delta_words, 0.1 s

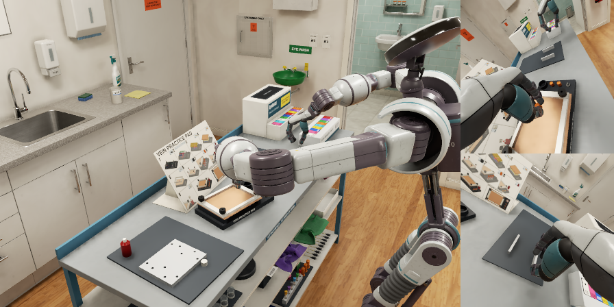R 314 859 1887, 0 100 -1, -83 0 56, 24, tips 21 35 153, 30 80 155, 6 80 154. L 12 884 1515, 0 100 7, -14 7 -99, 5, tips 22 -45 153, 34 -69 154, 9 -71 154. Base. Camera 1023, -1 44 90, 100 3 0

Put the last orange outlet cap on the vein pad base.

R right 0 open 1t500499500i500500500m500499500 L right 50 down 1 away 28 cw 5 close 5t499490497i499505498m499504498 B500500500
